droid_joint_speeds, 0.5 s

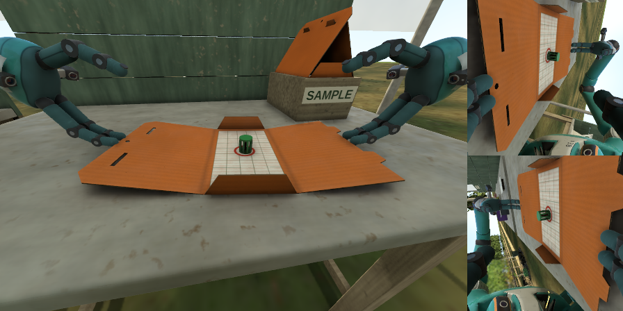R joints 36 54 0 101 118 -81 114, 452 -199 907, -1 92 -39, 1 -39 -92, 107, tips 0 -61 146, 12 63 146, -12 63 146. L joints 44 81 -31 105 -34 56 -85, 443 191 905, 1 -92 -40, 0 -40 92, 102, tips 0 59 145, 12 -60 146, -12 -60 146. Torso joints 416. Base. Head 0 32. Camera 190 0 968, 85 0 -52, 0 -100 0

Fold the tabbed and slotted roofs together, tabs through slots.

[0.40, 0.18, -0.18, 0.32, -0.19, 0.04, 0.63, 0.04, 0.000, -0.014, 0.000, 0.000, 0.016, -0.001, 0.000, 0.013, -0.001, 0.43, 0.15, -0.18, 0.23, -0.35, -0.05, 0.61, 0.31, 0.000, 0.000, 0.000, 0.000, 0.004, 0.000, 0.000, 0.002, 0.001, -0.002, 0.000, 0.000, 0.000, 0.00, 0.00]
